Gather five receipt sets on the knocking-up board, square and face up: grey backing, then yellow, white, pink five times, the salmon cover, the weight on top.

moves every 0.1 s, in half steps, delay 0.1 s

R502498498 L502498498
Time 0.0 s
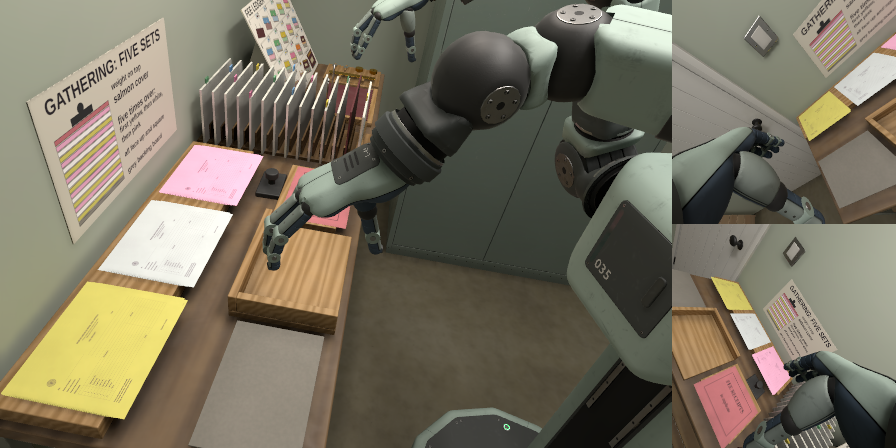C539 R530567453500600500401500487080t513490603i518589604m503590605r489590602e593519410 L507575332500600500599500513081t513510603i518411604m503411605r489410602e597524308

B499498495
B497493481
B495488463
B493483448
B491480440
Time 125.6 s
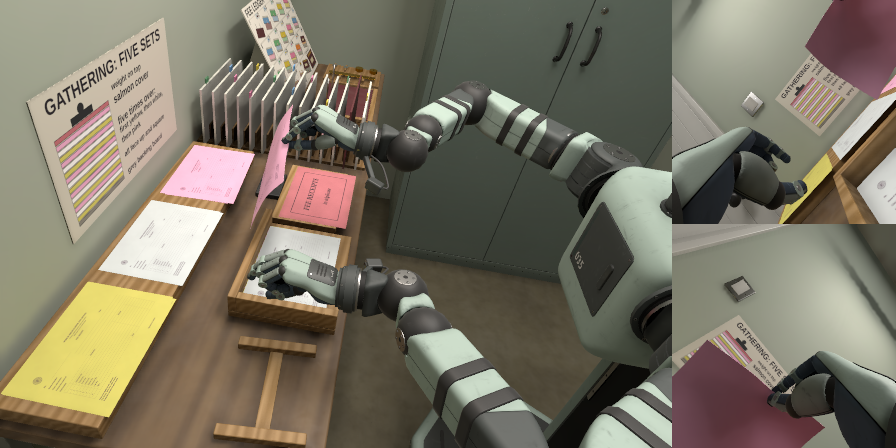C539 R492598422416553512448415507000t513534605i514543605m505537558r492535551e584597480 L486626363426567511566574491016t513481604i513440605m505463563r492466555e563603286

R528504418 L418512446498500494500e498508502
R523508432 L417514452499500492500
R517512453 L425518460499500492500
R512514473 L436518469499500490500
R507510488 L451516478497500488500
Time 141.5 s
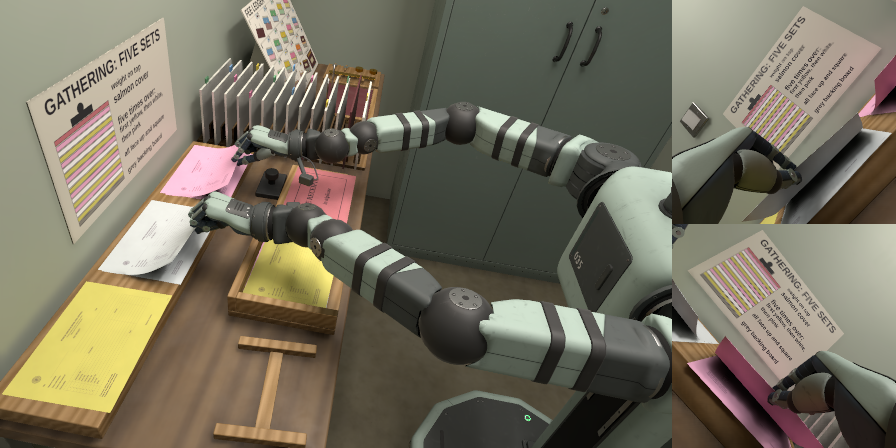C539 R464633462430571507430429507000t513535605i514545606m505537558r492534552e583608480 L455633403430571510570571490000t512468606i514457605m505463558r492465551e551607338

hold
hold
L510474495506496506500
L521450493511492511500
L531432492515492513500
L537422493517490515500e498484478
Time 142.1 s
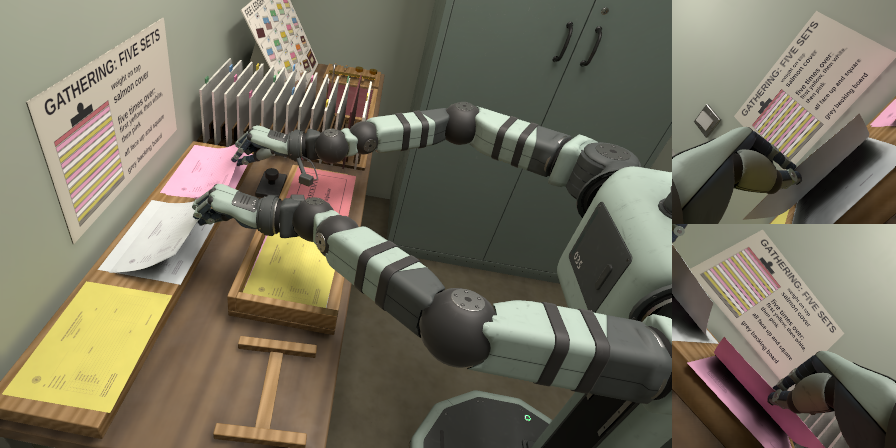C539 R464633462430571507429429507000t513535605i514545606m505537557r492535551e583608480 L457626402426566511566575497000t512468606i514457605m505463558r492465551e551605336

L547418491515490517500
L555422492513492517500
L565428491509492515500
L577438490507492513500
L587450490505496510500
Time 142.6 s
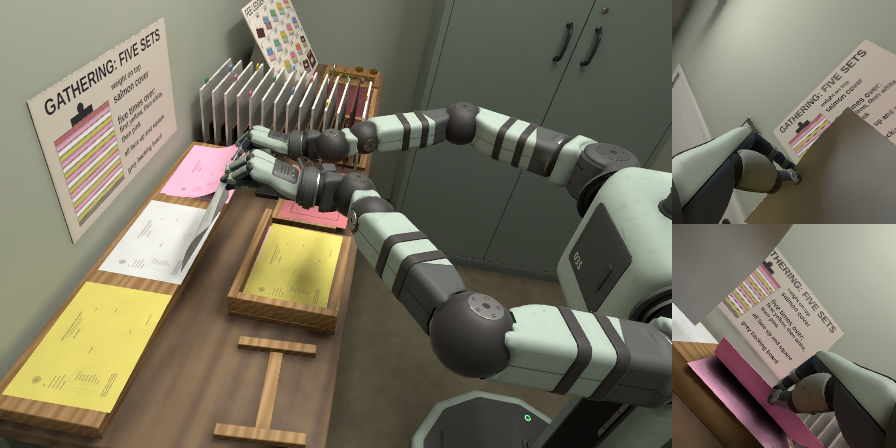C539 R464633462430571507429429507000t513535605i514545606m505537557r492535551e583608480 L472605401416553512554583511000t512468606i514457605m505463558r492465551e550598328

L591464491504496506500
L589480491
L585496492
L571522493
L551548494
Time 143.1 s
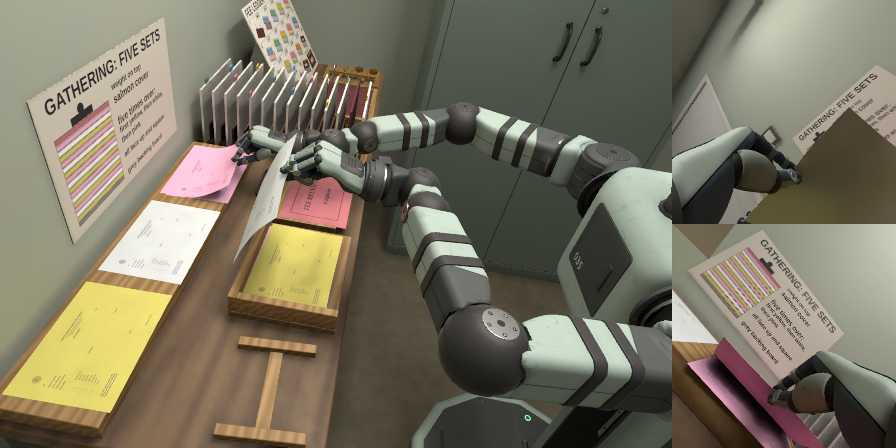C539 R464633462430571507430429507000t513535605i514545606m505537557r492535551e583608480 L495599399414549511551585514000t512468606i514457605m505463558r492465551e551595321

L529568488500498498500
L517576481
L532576476500500496500e500500496
L552570476499502492500e500508494
L553572482499502490500
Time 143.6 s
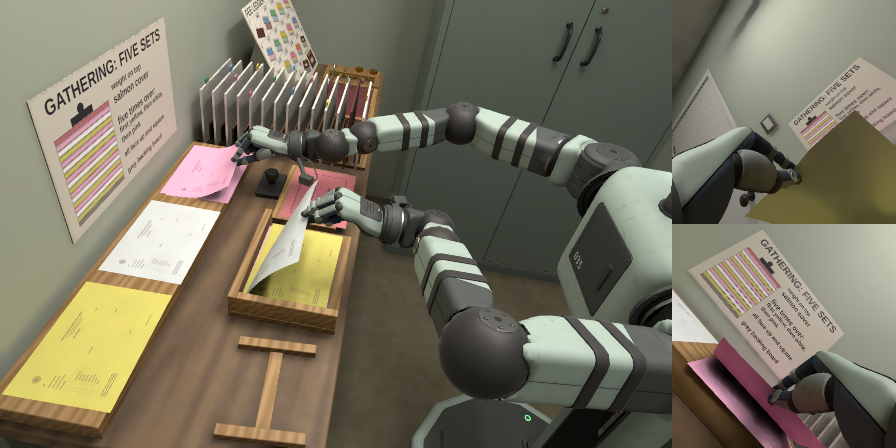C539 R464633462430571507429429507000t513535605i514545606m505537557r492535551e583608480 L504618395415551511553584514000t512468606i514457605m505463558r492465551e551595320

L545574487499502488500
L533572492495504488500
L522568496493506487500
L514554497491506489500
L508536499489508489500i501507498
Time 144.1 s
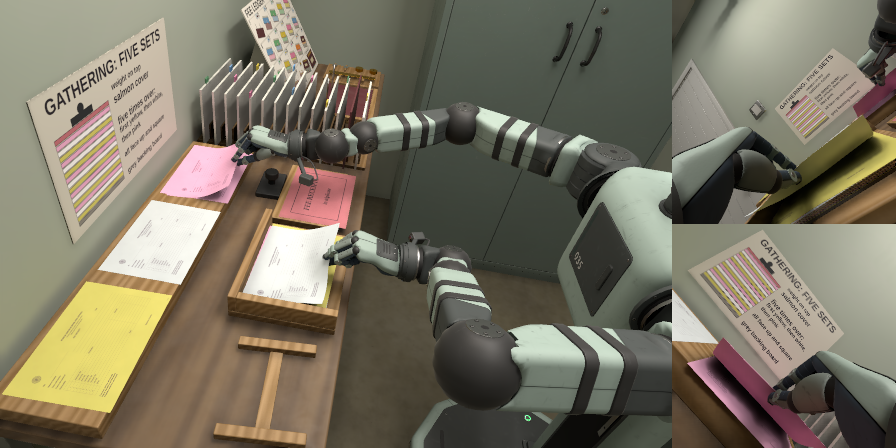C539 R464633462430571507429429507000t513535605i514545606m505537557r492535551e583608480 L514638393422561512562578508000t512468606i514457605m505463558r492465551e551600320

L500512500485510487500t501494498i501504499m500500501r500501501
R504494498 L494494500483512483500t500496498i500501499m500500503r500501503
R510474497502500506500 L494490500486510477500t500501499i499495500m500500504r500501504
R518450495501500510500 L498492498488508477500t500504499i498490500r500500504
R529434492501500512500 L508496497491504485500t501506499i499487499m500500502
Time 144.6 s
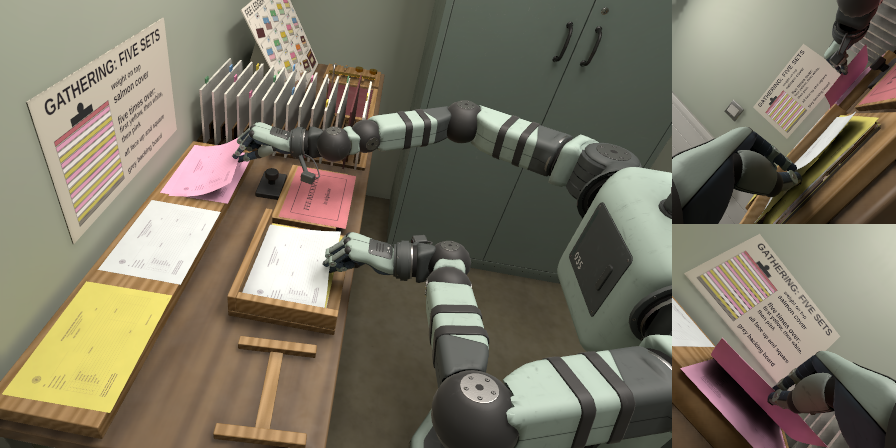C539 R465630461428569507431427506000t513535605i514545606m505537557r492535551e584608481 L514640393434575509574566493000t512470605i514457605m505463561r492466554e552612312

R535422489501500514500 L517492493496502494500t501498499i500498499r500500501
R542420477501500516500e524484524 L511474487502502506500t500499500i500499500
R549422463503500514500e521488520 L500454476503500516500t500501500i500498500
R552434448503500512500 L485442459503500520500t499507500i499494500
R551444436501500512500 L470442442503500520500t500510500i499491500
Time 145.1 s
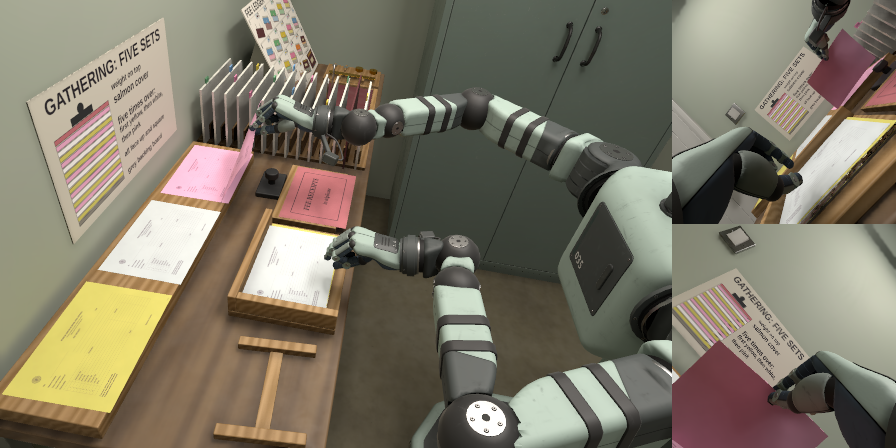C539 R475609455420559508441419505000t513535605i514545606m505537557r492535551e590602487 L515633389432573509572568490003t513472604i513449605m505463562r492466555e554616308

R548458425501502510500 L459448429503500516500t500511500i499489500
R546466417502502506500 L452452422503500512500t500512500i500488500
R545474413502502504500 L446460420501500508500t500512500i500488500
R543480411500502504500e470496472 L444464418502500506500t500512500i500489500
R539488407500502504500e464502465 L442468417t500510500i500491500
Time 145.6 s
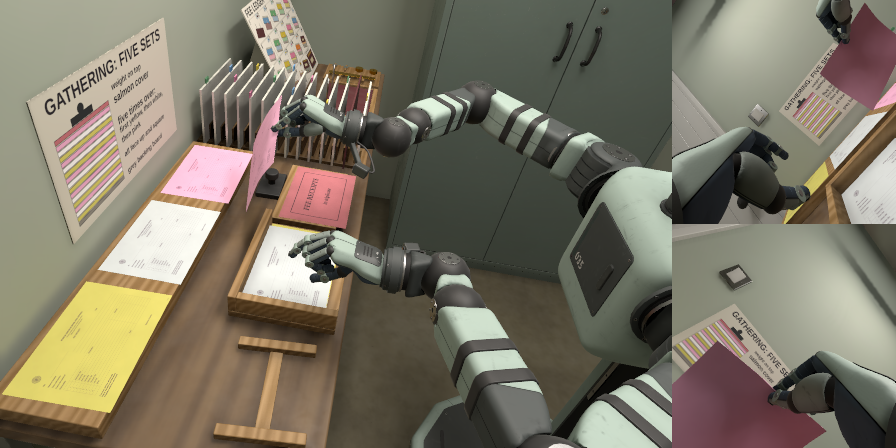C539 R488600434416553510447415506000t513535605i514545606m505537557r492535551e589598486 L501620370424564510563577491028t512489604i513432605m505463562r492466555e560601290

R535492408 L440472417e542486447
R533496408500502500500 L440476417498500498500e537488457
R533498408500502500500 L440474419498500496500
R528504416500502500500 L445480428498500494500
R523506430500502500500 L453482436499500492500
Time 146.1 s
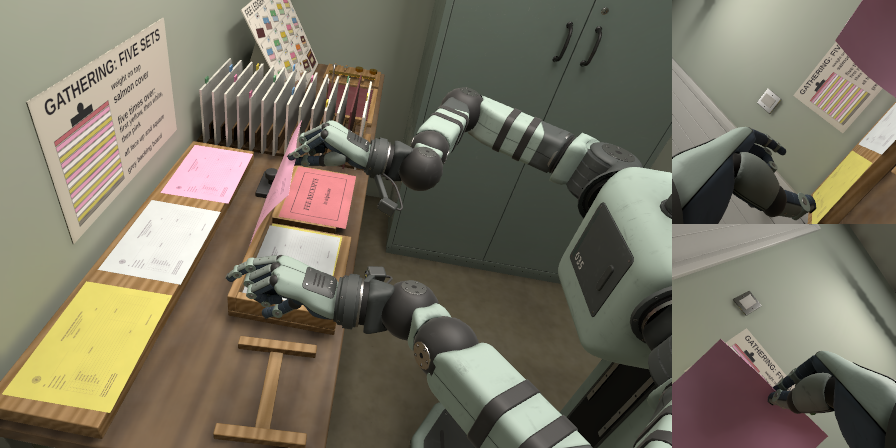C539 R496598409415552511448415507000t513536605i514545606m505537557r492535551e579598474 L485614347425565510565576491040t512497604i513425605m505463562r492466555e571597276

R518512451 L465484453499500490500
R512514471500502498500 L478490470499500490500
R507508486 L489494487
L498496498
hold
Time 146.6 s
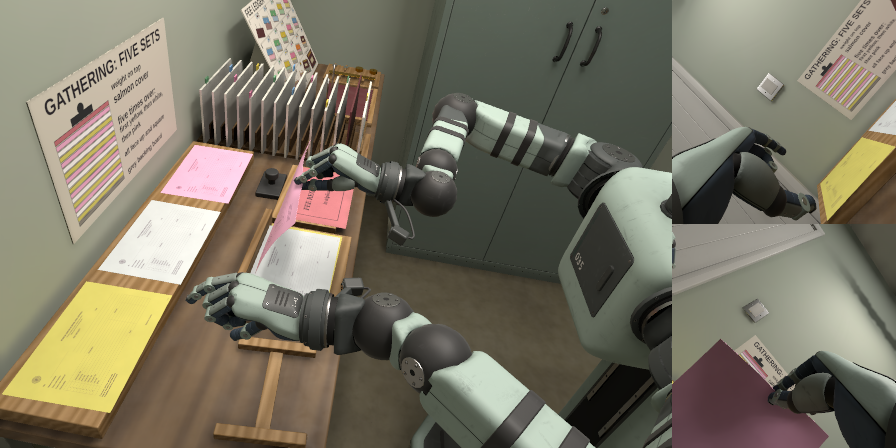C539 R499601399416553512447415507000t513536605i514545606m505537557r492535551e574598465 L477612337430570510570571490040t512497604i513425605m505463562r492466555e574595273

L504498502500500500500
hold
hold
R504500504 L502498504
R504500506 L502498506
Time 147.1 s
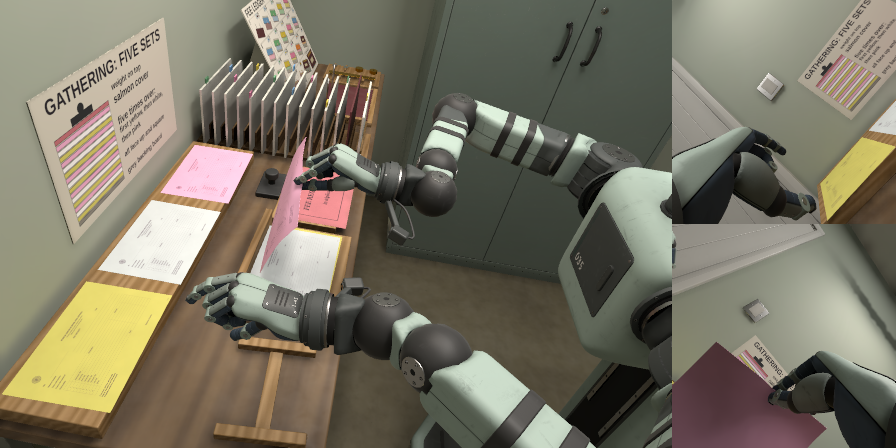C539 R499601399416553512447415507000t513536605i514545606m505537557r492535551e574598465 L478612338430570510570571490040t512497604i513425605m505463562r492466555e574595273

hold
hold
hold
hold
hold
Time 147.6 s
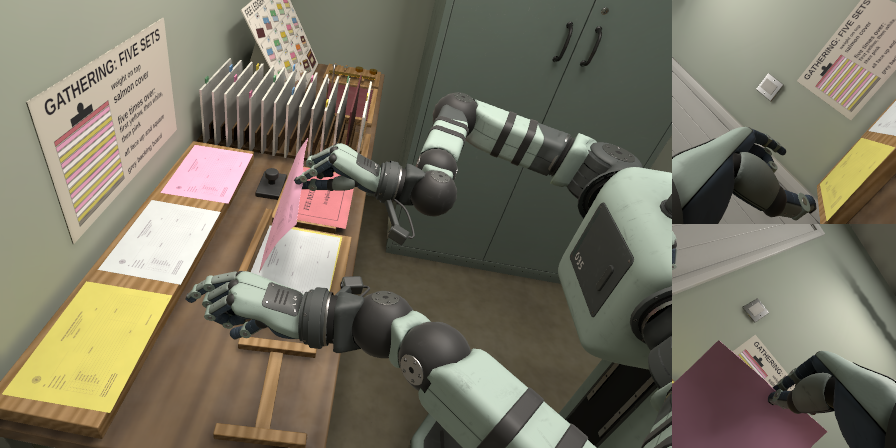C539 R499602399416553512447415507000t512536605i514545606m505537557r492535551e574597465 L477612338430570510570571490040t512497604i513425605m505463562r492466555e573595274

R502498502
hold
hold
hold
hold
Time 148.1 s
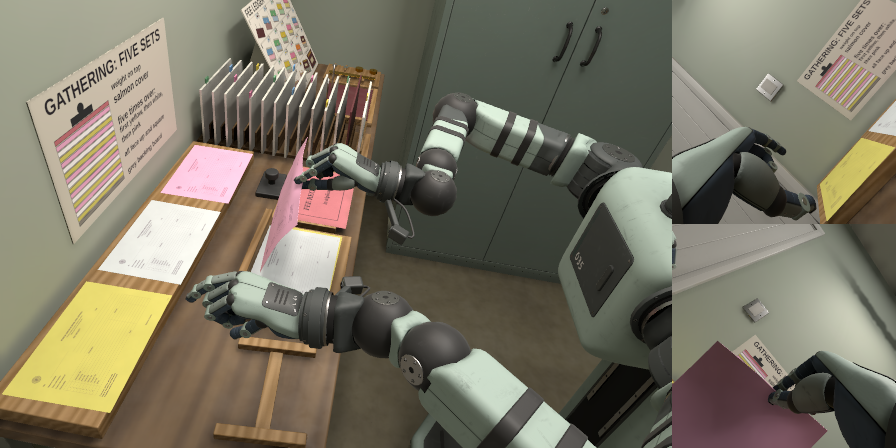C539 R499602399416553512447415507000t512536605i514545606m505537557r492535551e574598465 L478612338430570510570571490040t512497604i513425605m505463562r492466555e573595274

hold
hold
hold
hold
hold
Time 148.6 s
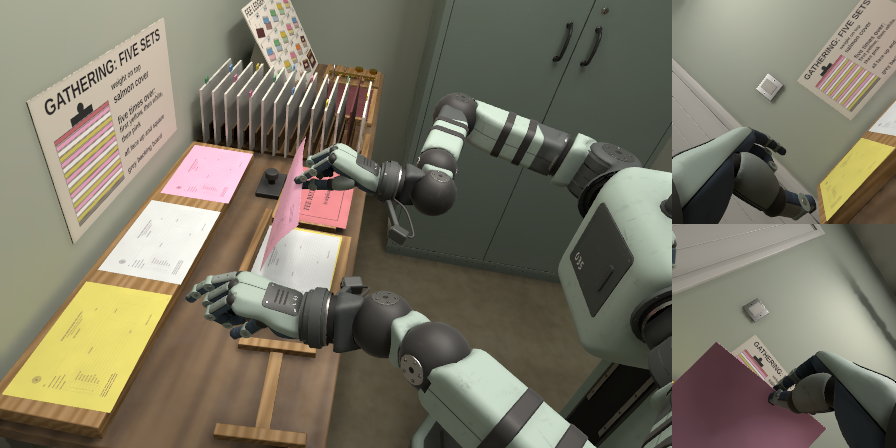C539 R499602399416553512447415507000t512536605i514545606m505537557r492535551e574598465 L478612338430570510570571490040t512497604i513425605m505463562r492466555e573595274

Rt501508498
hold
hold
R502512502
R502530500
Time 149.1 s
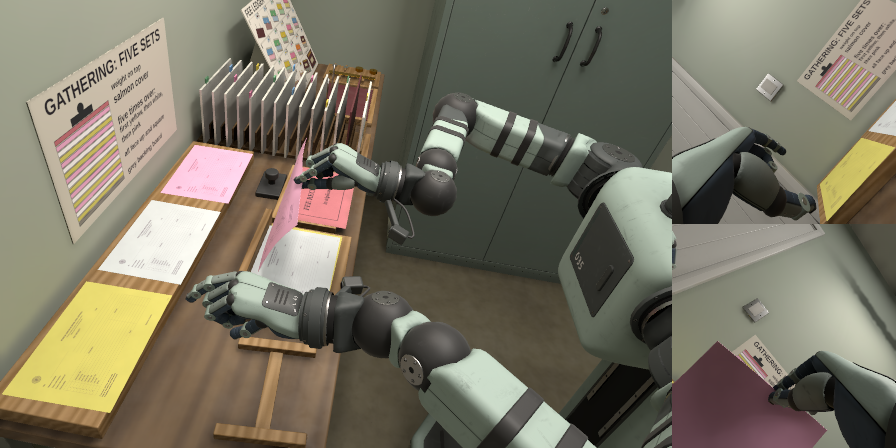C539 R499602399416553512447415507000t512536605i514546606m505537557r492535551e574598465 L478612338430570510570571490040t512497604i513425605m505463562r492466555e573595274

R505552490
R511570483
R533574482498500498500
R553568482498500494500
R557572486499500492500
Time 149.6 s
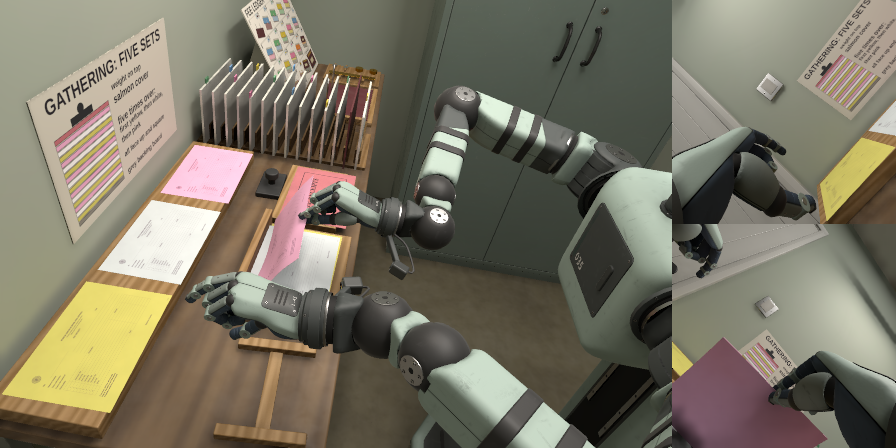C539 R504618396417554512447416508000t512537605i514546606m505537557r492535551e572592460 L477612338430570510570571490040t512497604i513425605m505463562r492466555e573595274

R547576491499500490500
R534574495499500488500
R524568498499500488500 L502498502
R516552499499500490500
R508536501499500490500
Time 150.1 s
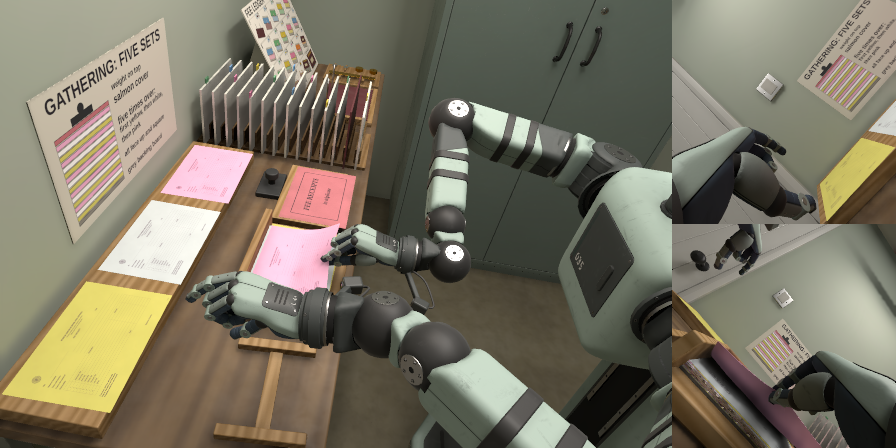C539 R514638394422562511439421508000t512537605i514546606m505537557r492535551e570597456 L477612338430570510570571490040t512497604i513425605m505463562r492466555e573595274

R500512502497500486500t500504499i500494498m500500501r500500501
R494494504497500482500t500502499m500500503r500499503
R494490504496500478500t501497499i500499499m500500505r500499504
R498492504496500476500t501493499i500504499
R508496505497500482500t501489499i499508499r500500502
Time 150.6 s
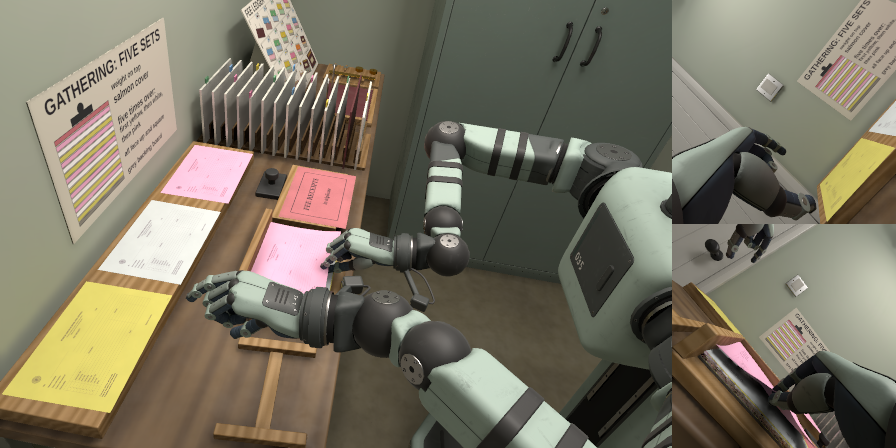C539 R513640393434575509426433511000t512534605i514545606m505537561r492534554e572611461 L478612338430570510570571490040t512497604i513425605m505463562r492466555e573595274

R518494501t501489499i499510499
R530476496501500510500t500495500i499505500
R534460497504500522500t500499500
R524454498504500528500
R510460501502500526500t500501500i500499500
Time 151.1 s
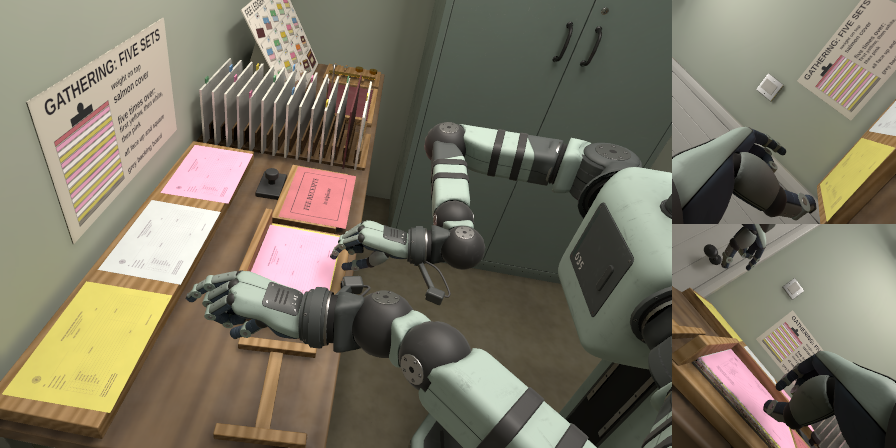C539 R519635393431571510429430510007t513525604i513554605m506537562r492534555e573613463 L478612338430570510570571490040t512497604i513425605m505463562r492466555e573595274

R504474502503500514500
R502490502502500504500
hold
hold
R502490522
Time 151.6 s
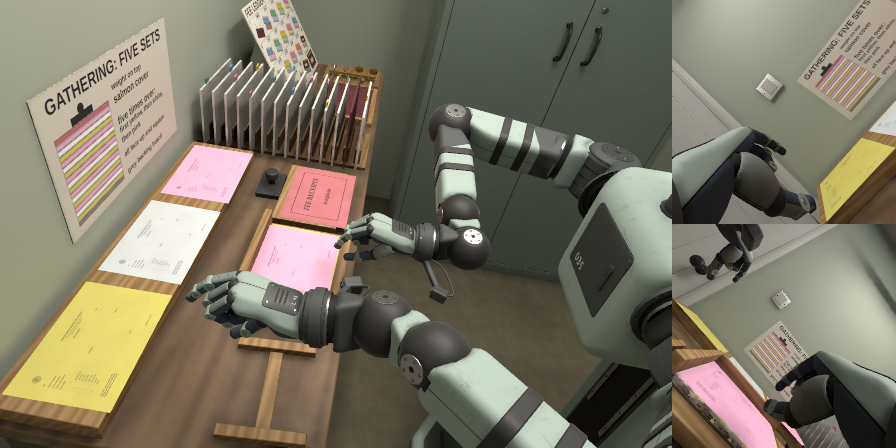C539 R519630393424564511436423509006t513526604i513553605m506537562r492534555e571602461 L477612338430570510570571490040t512497604i513425605m505463562r492466555e573595274

R503482546
R505480569498500498500
R510484581498500496500
R514488587500500496500
R513492591500500496500
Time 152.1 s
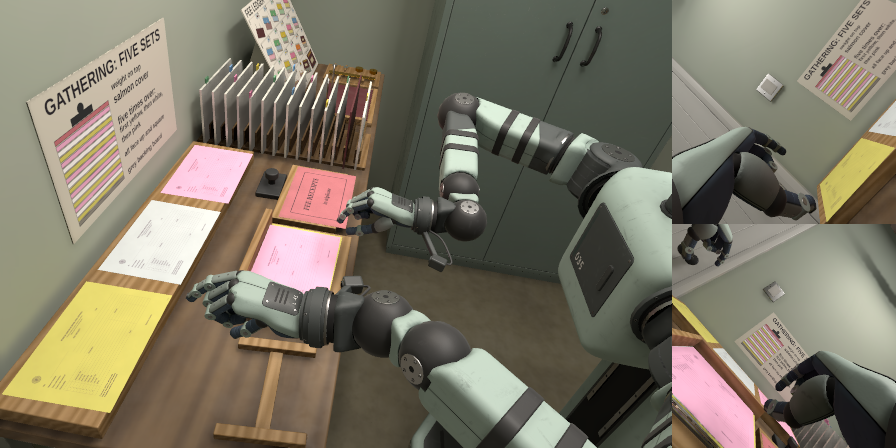C539 R520626409426566510435425509006t513526604i513553605m506537562r492534555e579601474 L478612338430570510570571490040t512497604i513425605m505463562r492466555e573595274

R515496593500500494500
R517500594498500494500
R517506592498500496500
R517510590500500496500e592520555
R519514590500500496500e597532549
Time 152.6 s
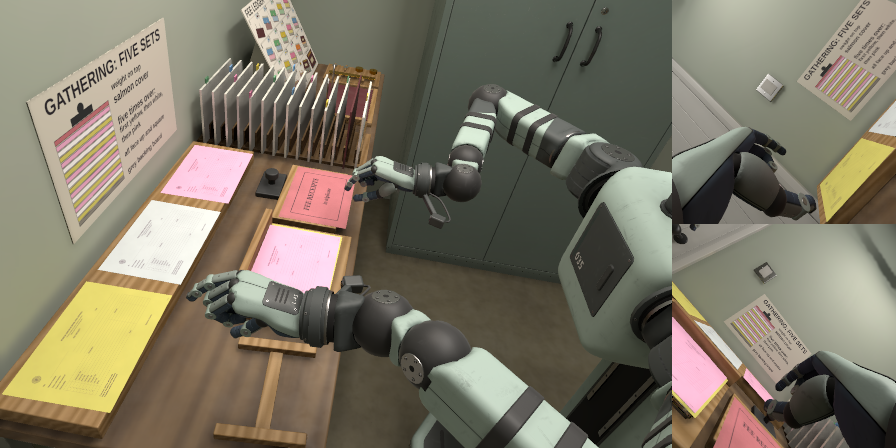C539 R524626434429569510431428510006t513526604i513553605m506537562r492534555e601602495 L478612338430570510570571490040t512497604i513425605m505463562r492466555e573595274

R520520588498502494500e595522539
R518524576e578508524
R518530561500500496500e563506517
R513528543500500496500e543510509
R510524525e524510502
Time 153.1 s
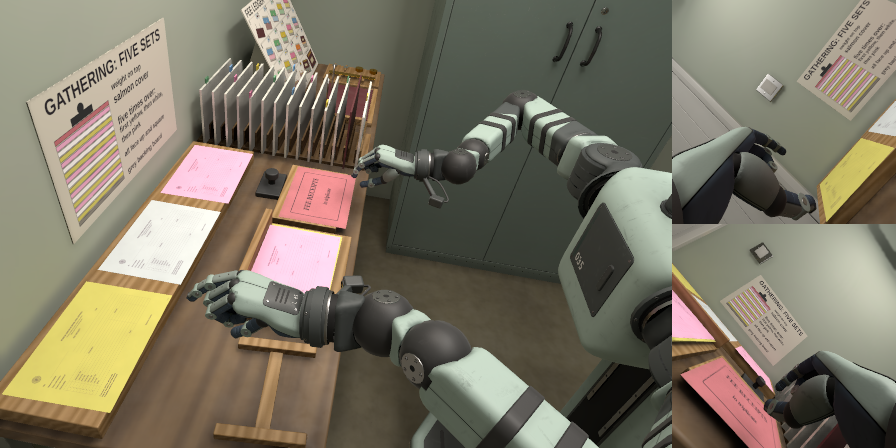C539 R529633454432572510428431510006t513526604i513553605m506537562r492534555e624607504 L478612338430570510570571490040t512497604i513425605m505463562r492466555e573595274

R505516510
R502504502
hold
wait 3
R502500496
hold
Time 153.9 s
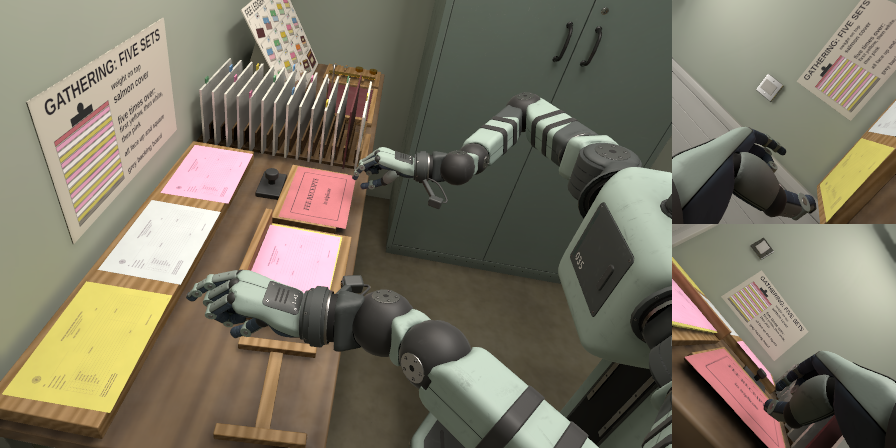C539 R530636456432573510428432510006t513526604i513553605m506537562r492534555e627609505 L478612338430570510570571490040t512497604i513425605m505463562r492466555e573595274

hold
hold
R492528497
R484556497
R488560497
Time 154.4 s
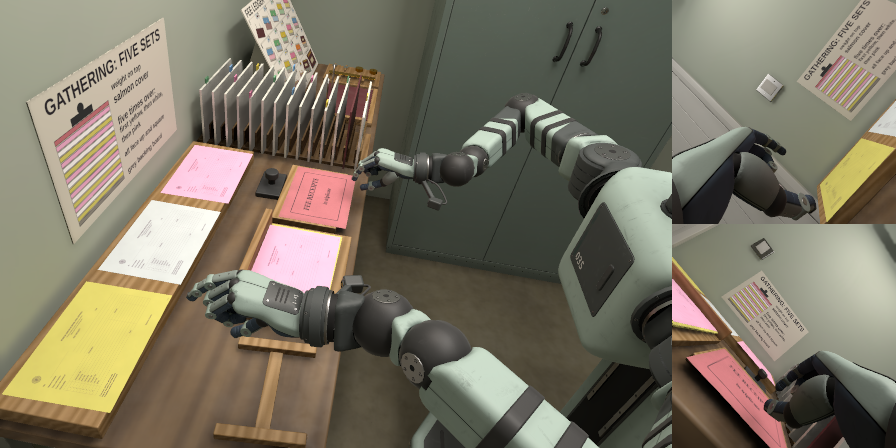C539 R529638456432573510428432510006t513526604i513553605m506537562r492534555e625610505 L478611338430570510570571490040t512497604i513425605m505463562r492466555e573595274

R496546500
R496524502
R488506501
R480502501
R476500504
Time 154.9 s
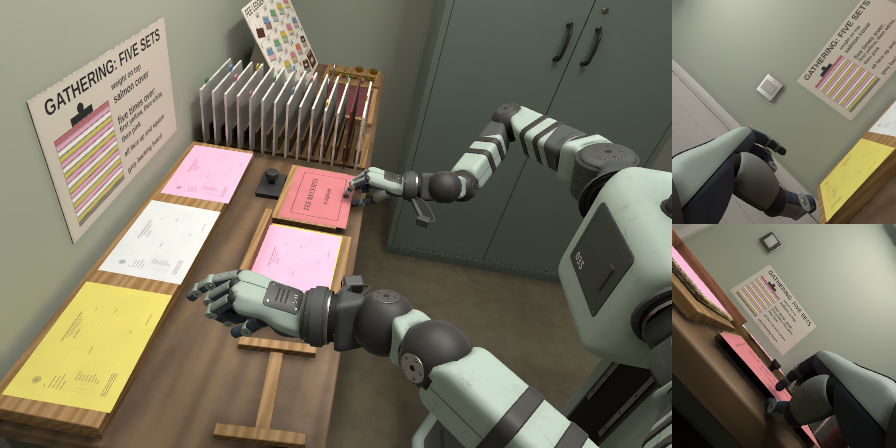C539 R526648456432573510428431510005t513527604i513553605m506537562r492534555e619615502 L478611338430570510570571490040t512497604i513425605m505463562r492466555e573595274

R484494503t500498501
R496490500500500502500t500499501
R504488498500500504500t500499500
R506492498t500504499i500496499m500500499r500500499
R506496498500500504500t500502500i500500501m499500500r500499500
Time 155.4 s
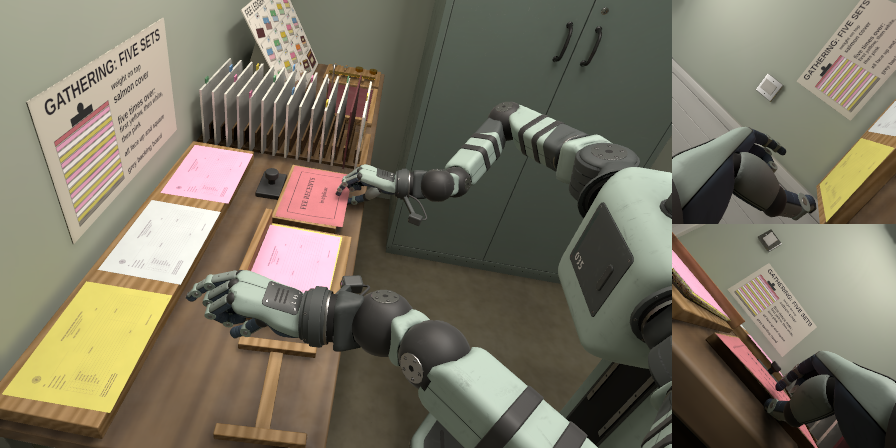C539 R522647456432572510429431510006t513526605i513553605m506537562r492534555e618614502 L478612338430570510570571490040t512497604i513425605m505463562r492466555e573595274

R506498498t500504500i500497500r500500501
R504498498500500502500i500497500m500500501r500500501
Rm501500500r500501500
Rt500503499i500496499m500500498r500500498
Rt500502500i500499500m500499500r500500499
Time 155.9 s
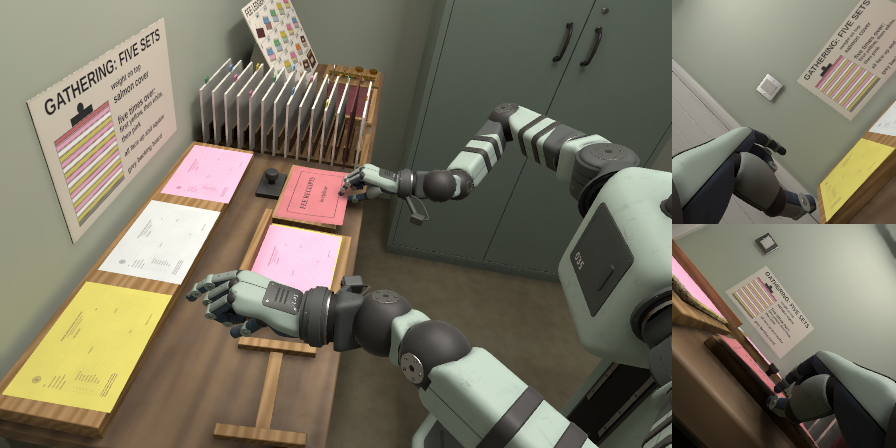C539 R523646456430571510430429510000t513531604i513548605m505537562r492534556e618615502 L478612338430570510570571490040t512497604i513425605m505463562r492466555e573595274

Rt500503501i500497501m500500501
Rt500503501m500500501r500500501
Rt500505500i501495500
Rt500507499i501493498
Rt500507499i501492498
Ri501494499
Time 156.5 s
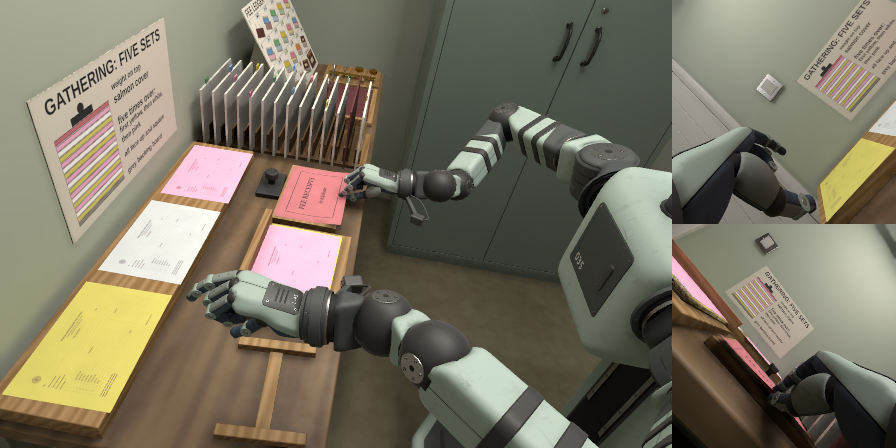C539 R523646456430571510430429510000t513534605i514546606m505537562r492534555e618615502 L478612338430570510570571490040t512497604i513425605m505463562r492466555e573595274

Rt501507498i502492498m500500498r500500498
Ri502491497m500500497
R504498500t501507497r500500497
R502494500m500500497
R502486500r500500498
